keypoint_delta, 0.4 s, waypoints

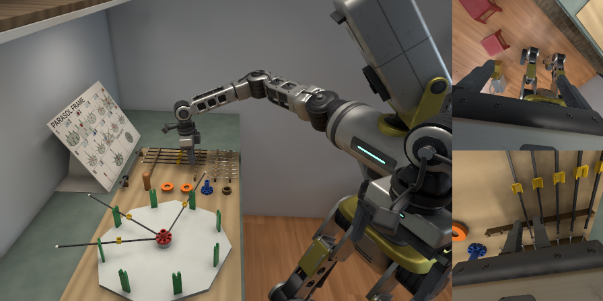R -110 653 1007, 14 99 0, 3 0 100, 20. L 258 379 315, 0 100 0, -43 0 90, 110. Base. Camera 701, 2 52 86, 100 -3 0

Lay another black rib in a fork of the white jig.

R500517500 L500500500 B500500500
